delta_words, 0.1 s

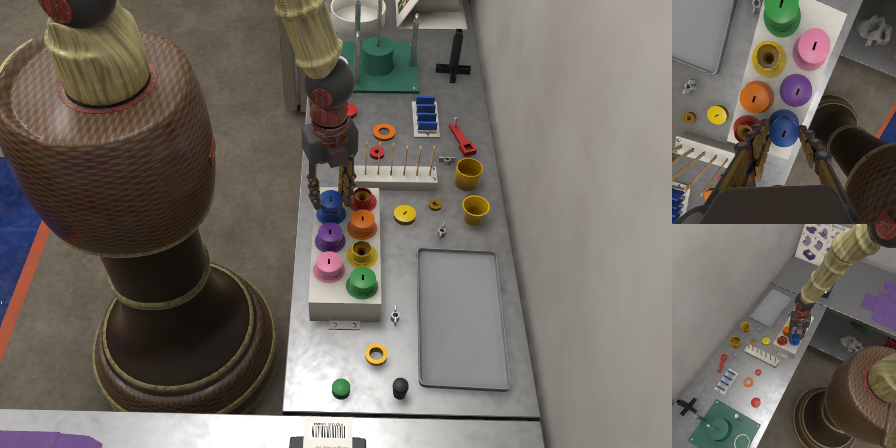R -14 971 846, 0 100 0, -94 0 -35, 45. Camera 1093, 0 78 62, 100 0 0

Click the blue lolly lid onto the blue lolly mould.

R down 1 tipaway 0 close 8
